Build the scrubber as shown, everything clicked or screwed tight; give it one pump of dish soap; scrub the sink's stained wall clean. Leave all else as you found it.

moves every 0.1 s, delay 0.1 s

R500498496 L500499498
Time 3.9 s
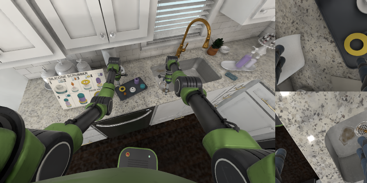C557 R561690388500600500508500600126t500425646i512574647m488574647e559603324 L459690410504588548493548412126t500575645i512426647m488426647e451631312 E505557

R495497498501501500500e498500500 L498494501504497501500
R489496502503502500500e494505498 L494486504509493502500
R479494507506503499500e489511496 L490475506517487504500
R470492511508504499500 L486464506523481504500
R462490514509505499500 L483455501528478503500
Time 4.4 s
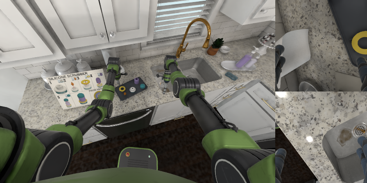C557 R557689390501600504511496599126t500425646i512574647m488574647e558605323 L457684412496581558499558419126t500575645i512426647m488426647e451634308 E505557

R458490515510506500500 L481449495530476501500
R454488515510506500500 L480446487531476498500
R451487513510507501500 L481443480532477496500
R447485512511507502500 L480440472533478493500
R443483509511508504500 L479437465534480489500
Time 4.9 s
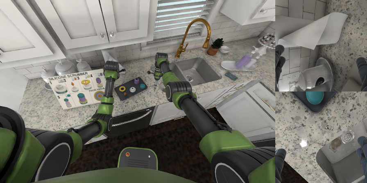C557 R538685398502598517520482596126t500425646i512574647m488574647e549609321 L449662409472550582523586455126t500575645i512426647m488426647e451645292 E505557

R438480505511508505500 L478436459534482486500
R434478501510508506500 L477435455534484483500
R431476496510508507500 L476435454533488480500
R429474491509508508500 L475435454533491477500
R428472485508508510500 L474434456532495475500
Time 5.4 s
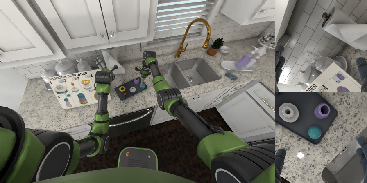C557 R510676401498595532533470590126t500425646i512574647m488574647e539616315 L439634393459517590549587506126t500575645i512426647m488426647e448653269 E505557

R427470479507508511500 L473433459532499474500
R431470474505507512500 L470432463532502474500
R435470470504506512500 L467432467532504475500
R447475470502505510500 L468438472529504479500
R460480475501504508500 L472449478524503484500
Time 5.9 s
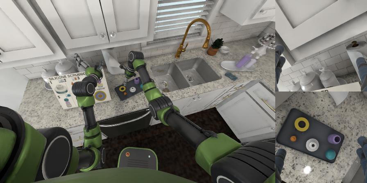C557 R480664392488590541547469583126t500425646i512574647m488574647e530623306 L426606377460491591577551538126t500575645i512426647m488426647e446655254 E505557

R476487483500502506500 L481466485517502490500
R489494491 L490481492
hold
hold
hold
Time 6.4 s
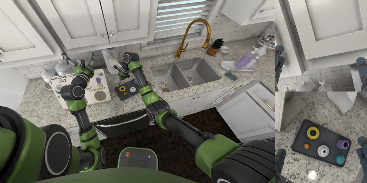C557 R472660386483590541551472581126t500425646i512574647m488574647e527626302 L420594373461479590583534544126t500575645i512426647m488426647e446656251 E505557

hold
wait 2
R502498498 L502499498
L502498497
R502498498
hold
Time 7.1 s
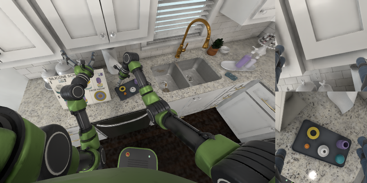C557 R472660386483590541551472581126t500425646i512574647m488574647e527626302 L420594372461479589583534544126t500575645i512426647m488426647e446656251 E505557

hold
hold
B501497504
B505490516
L503499499 B510481531
B515472545
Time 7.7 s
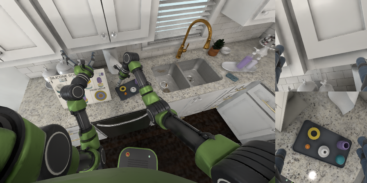C557 R472660386483590541551472581126t500425646i512574647m488574647e528626302 L420594372461479589583534545126t500575645i512426647m488426647e447656252 E505557

B519464556
B523459565
B524457569
B524457570
B523460567
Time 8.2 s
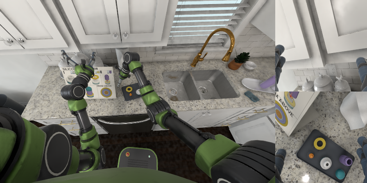C557 R472660387483589541551472581126t500425646i512574647m488574647e526626302 L420594373461479589583534544126t500575645i512426647m488426647e445656252 E505557

B521464560
B517470549
B512478536
B506487521
hold
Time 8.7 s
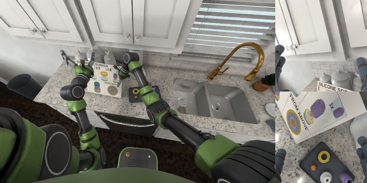C557 R471660386483590541551472581126t500425646i512574647m488574647e526626301 L420594372461479590583534544126t500575645i512426647m488426647e445656250 E505557

hold
hold
hold
hold
hold
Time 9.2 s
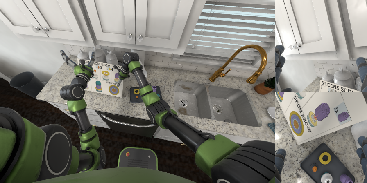C557 R472660386483589541551472581126t500425646i512574647m488574647e528626302 L420594372461479589583534545126t500575645i512426647m488426647e447656252 E505557

R503499499
hold
hold
hold
hold
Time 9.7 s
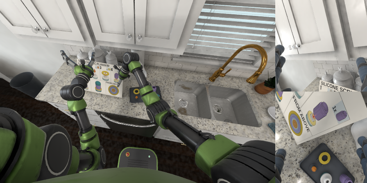C557 R472660386483589541551472581126t500425646i512574647m488574647e526626301 L420594372461479589583534544126t500575645i512426647m488426647e446656251 E505557

hold
hold
R508509491495501503500t500506500i500494500m500494500
R515520482489504507500t500512500i500488500m500488500
R525532471482509512500t500511500i500489500m500489500
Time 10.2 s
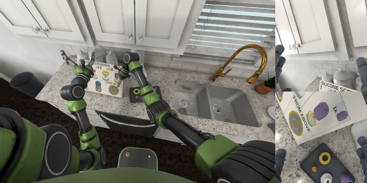C557 R472661386483590540551473582126t500426646i512572647m488572647e527627301 L420594372461479589583534544126t500575645i512426647m488426647e446656251 E505557

R533537465479515514500t500511499i500490499m500490499
R537537469480521511500t500511500i500489500m500489500
R536536477483526505500t500511500i500489500m500489500
R533540490485525495500t500512500i500488500m500488500
R529546500486521488500t500511500i500489500m500489500
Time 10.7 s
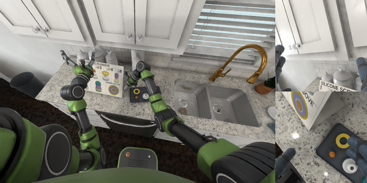C557 R484675374476595521571503570091t500445646i512554647m488554647e538637293 L420594372461479590583534544126t500575645i512426647m488426647e446656251 E505557

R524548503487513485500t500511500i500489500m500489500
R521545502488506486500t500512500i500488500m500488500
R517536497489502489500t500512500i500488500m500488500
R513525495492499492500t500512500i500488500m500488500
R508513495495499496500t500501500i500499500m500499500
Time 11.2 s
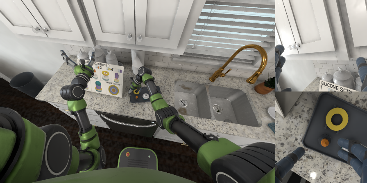C557 R495695373496600505584501555056t500463646i512536647m488536647e538634298 L420594372461479589583534544126t500575645i512426647m488426647e446656251 E505557

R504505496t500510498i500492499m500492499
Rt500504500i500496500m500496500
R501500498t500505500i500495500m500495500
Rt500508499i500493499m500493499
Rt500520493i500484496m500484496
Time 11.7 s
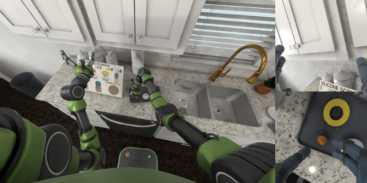C557 R497698372500600500583500555038t500472645i512528647m488528647e538632300 L420594372461479589583534544126t500575645i512426647m488426647e446656251 E505557

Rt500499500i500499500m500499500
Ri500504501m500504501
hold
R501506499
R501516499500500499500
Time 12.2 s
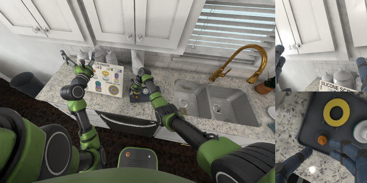C557 R497698372500600500583500555032t500475645i512524646m488524646e538632300 L420594372461479589583534544126t500575645i512426647m488426647e446656251 E505557

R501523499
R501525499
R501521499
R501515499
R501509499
